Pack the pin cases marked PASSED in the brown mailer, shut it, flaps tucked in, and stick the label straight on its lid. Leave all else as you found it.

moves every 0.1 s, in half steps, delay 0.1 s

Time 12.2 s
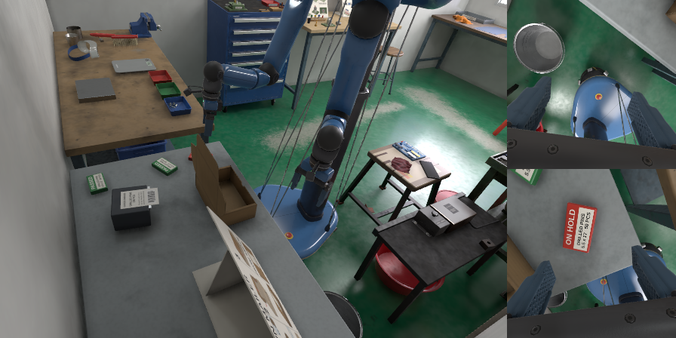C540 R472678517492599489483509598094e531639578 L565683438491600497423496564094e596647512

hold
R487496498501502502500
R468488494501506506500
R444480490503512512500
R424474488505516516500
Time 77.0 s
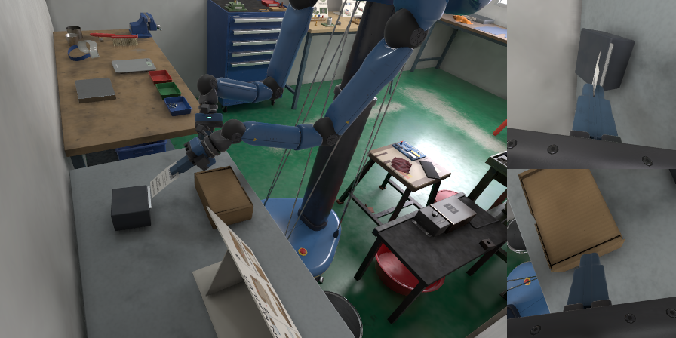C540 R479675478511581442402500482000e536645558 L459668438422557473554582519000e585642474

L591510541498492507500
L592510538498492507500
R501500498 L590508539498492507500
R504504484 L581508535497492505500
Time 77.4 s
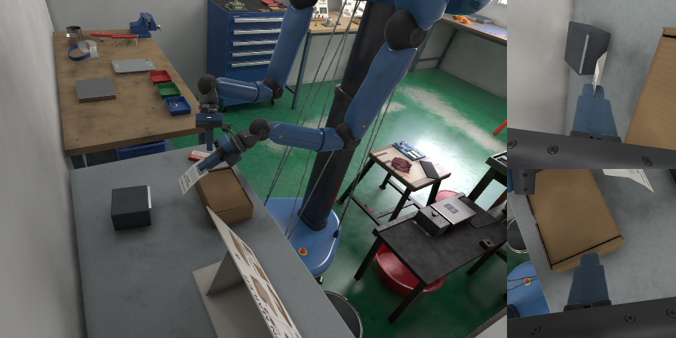C540 R479675478511581442402500482000e536645558 L477670446422553468549585520000e602646479

R505508467 L571508532497494505500
R508512454 L555508524499496502500
R509514450 L535506515501496502500
R508512456 L517504508
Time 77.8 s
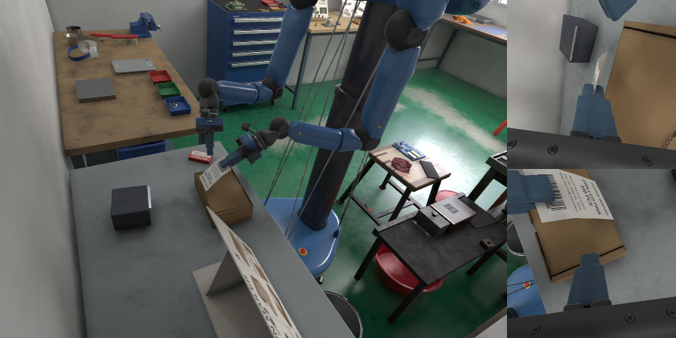C540 R481677470511581442402500482000e534644554 L494671453422550463545586521000e620647482

R506508469 L505502503
R502502485
R501500496
hold
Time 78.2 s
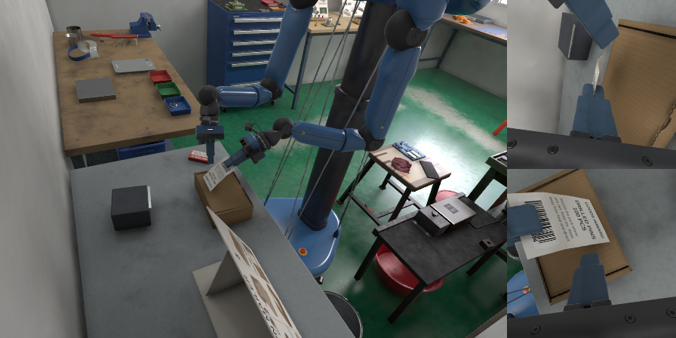C540 R482679464511581442402500482000e533644552 L495672454422550463545587522000e621647482

hold
L500514500500502500500
R501500498 L500530500500504500500
R501506483 L506532500
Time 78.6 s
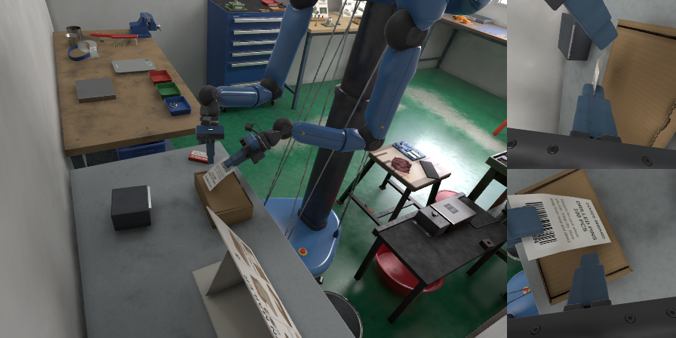C540 R482679464511581442402500482000e533644552 L495674454421550464545587522000e621647482

R505512467500502500500 L512528505
R508518454 L517530508
R509520445 L519532507
R509522443500502500500 L514534506
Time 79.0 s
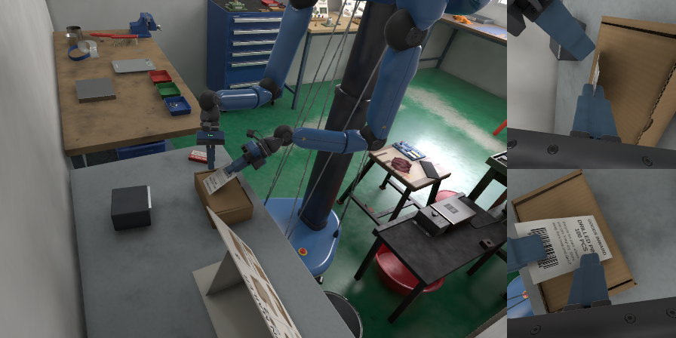C540 R483682456510581442402500482000e531642547 L498681455421550464545587521000e624647482

R509522450 L512536505
R507524465 L507534504
R503524480 L505530503500502500500
R500524494 L502518501
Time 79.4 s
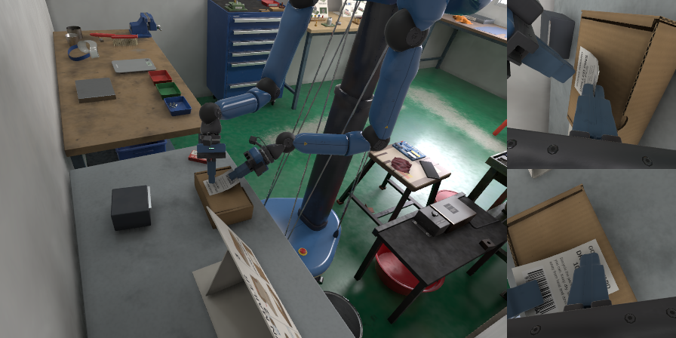C540 R485688446510581442401500483000e529640542 L500689456421550464545587521000e626647482

R499522498
R500514500
hold
hold
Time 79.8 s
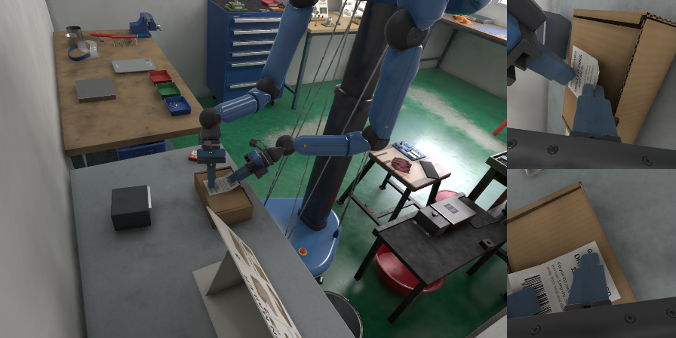C540 R485690446510580441401500483000e529640542 L500690456421550464545587520000e625647482

hold
hold
R500500500
R502490501 L500498500500500500500
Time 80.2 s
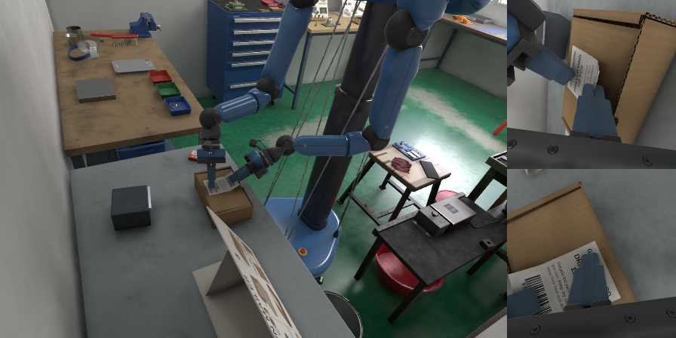C540 R485690446510581442401500483000e529640542 L500690456421550465545587521000e625647482

R516482506
R531484514
R538498518
R535510515
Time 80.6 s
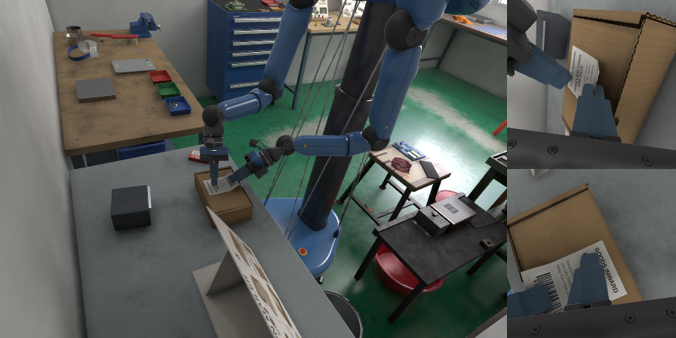C540 R489688448510581442401500483000e533642545 L500690456421550465545587521000e626647482

R521518509
R507522502
R500516500
hold
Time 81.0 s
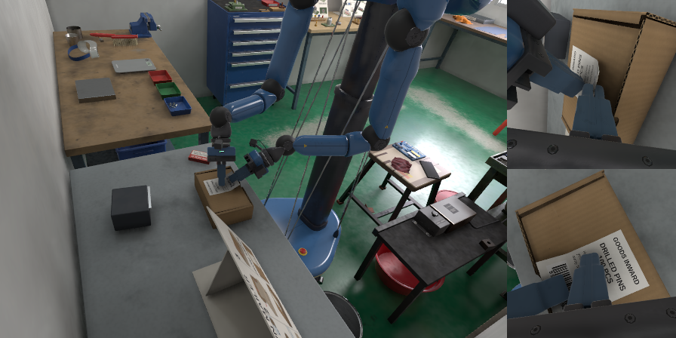C540 R493690449510581442401500483000e535643547 L501690456421550464546587521000e625647482

L498492501
L498490501500500500512
L498488501
hold
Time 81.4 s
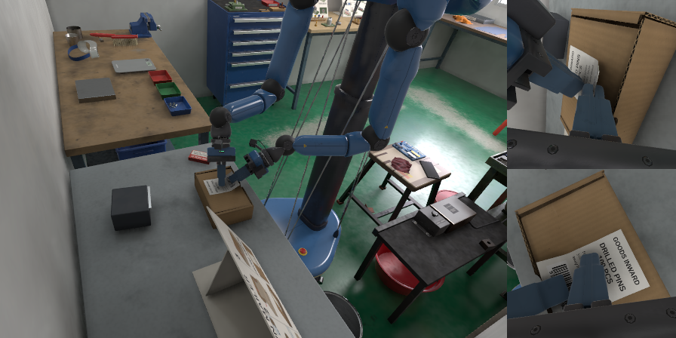C540 R493690449510580441401500483000e535643547 L501690456422551465547586521000e625647482

hold
hold
hold
L502502499
